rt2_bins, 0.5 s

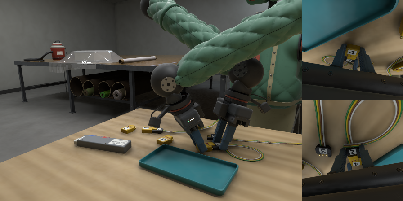R 775 52 16, 24 -19 -95, 63 77 0, 31. L 823 12 17, -33 29 -90, -66 -75 0, 31. Camera 1352 275 288, -75 -62 -24, -63 77 -2

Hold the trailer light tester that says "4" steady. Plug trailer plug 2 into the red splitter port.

0 128 129 128 127 127 116 255 128 128 128 128 128 128 205
